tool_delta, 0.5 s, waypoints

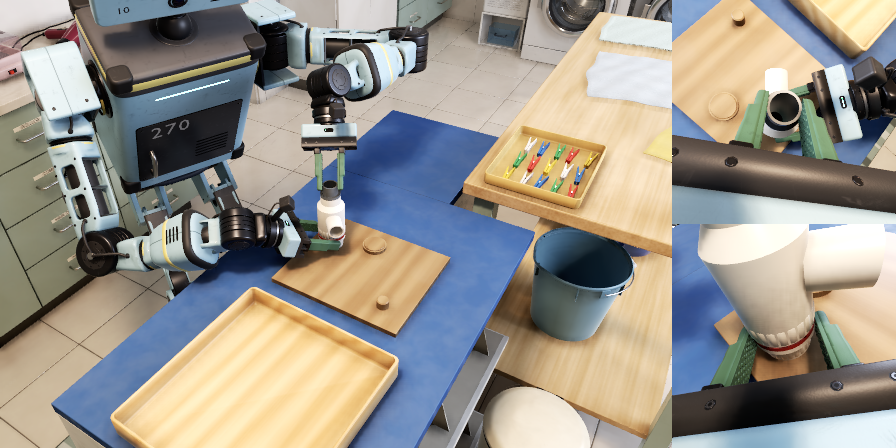R -33 792 963, 86 39 34, 37 -1 -93, 57. L -26 659 967, 0 76 -65, -100 2 3, 31. Base. Camera 829, -1 62 79, 100 2 0

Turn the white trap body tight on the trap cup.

R498500501500500500492 L499500500501499500535 B500500500
